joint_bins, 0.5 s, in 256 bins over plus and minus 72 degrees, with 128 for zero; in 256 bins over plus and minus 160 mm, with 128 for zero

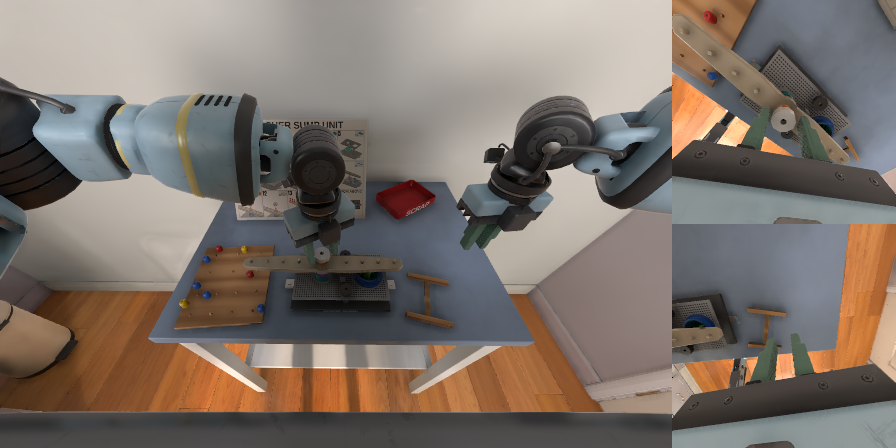R joints 132 55 -103 114 -79 88 -128, 447 -262 162, 0 0 -100, 11 -99 0, 21. L joints 128 17 -104 101 102 -78 110, 448 28 127, 1 1 -100, 48 -88 0, 40. Torso joints 438. Base. Head 0 46. Camera 177 0 491, 69 0 -72, 0 -100 0

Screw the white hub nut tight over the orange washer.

129 128 128 128 128 128 128 48 134 126 122 128 133 133 214 93 127 128 128 128 128 128
